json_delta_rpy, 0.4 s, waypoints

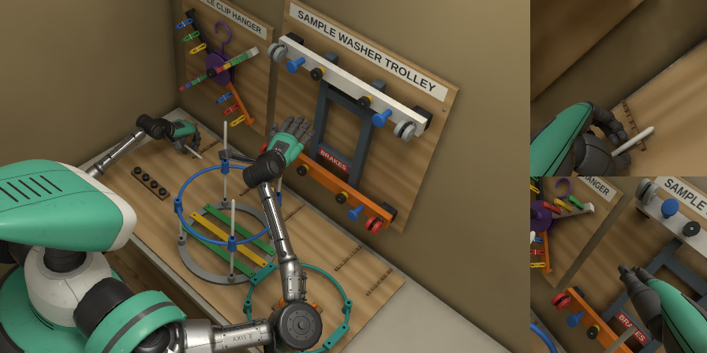R 614 -45 1159, 43 15 -89, 84 30 46, 29, tips 55 104 75, 27 143 97, 4 153 102, -17 145 98, -40 122 85. L 657 372 850, 16 -1 -99, -99 1 -16, 17, tips 14 -31 125, 23 -63 125, 6 -63 125, -10 -40 66, -21 -39 60. Base. Camera -186 -659 2204, 51 43 -75, 69 -73 6

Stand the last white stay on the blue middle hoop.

{"right": {"position": {"x": 0.3, "y": 0.4, "z": -0.3}, "thumb": {"thumb_x": 0.1, "thumb_y": -0.1, "thumb_z": 0.0}, "middle": {"middle_x": -0.6, "middle_y": -0.4, "middle_z": 0.6}, "ring": {"ring_x": 0.0, "ring_y": 0.1, "ring_z": -0.1}, "little": {"little_x": 0.0, "little_y": 0.8, "little_z": -0.7}}, "left": {"position": {"x": 0.0, "y": 0.1, "z": -1.4}, "grip": 0.07, "thumb": {"thumb_x": 1.1, "thumb_y": -6.7, "thumb_z": -0.6}, "index": {"index_x": 0.0, "index_y": 4.0, "index_z": 0.0}, "middle": {"middle_x": 0.0, "middle_y": 5.1, "middle_z": 0.0}, "ring": {"ring_x": 0.0, "ring_y": -0.1, "ring_z": -0.1}, "little": {"little_x": 0.2, "little_y": 0.0, "little_z": 0.2}}, "base": {"forward": 0.2, "left": -0.1, "turn_left": 0.0}}
